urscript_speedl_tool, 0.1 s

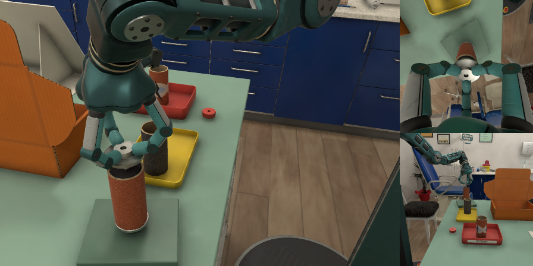R -99 295 372, 0 100 0, 57 0 -82, 22, tips 0 -20 135, 17 10 135, -16 9 136. Base. Camera 1320, 2 56 83, 100 -4 0

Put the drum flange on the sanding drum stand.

speedl(in_tool([0.003, 0.001, 0.026, 0.00, 0.00, 0.00]), a=5)
rq_move(242)
set_thumb([0.000, 0.000, 0.000])
set_index([0.000, 0.000, 0.000])
set_middle([0.000, 0.000, 0.000])
set_base([0.000, 0.000, 0.00])
